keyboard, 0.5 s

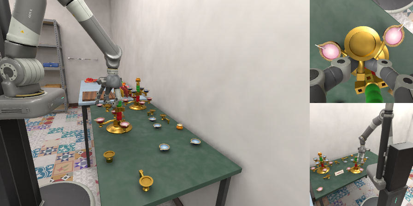R -238 261 830, -6 100 -1, -83 -5 55, 5, tips 0 -16 175, 30 94 176, 0 12 178, -30 94 176. Base. Camera 455, 1 28 96, 100 -5 0

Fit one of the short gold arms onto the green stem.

> d7 w36 q17 x5
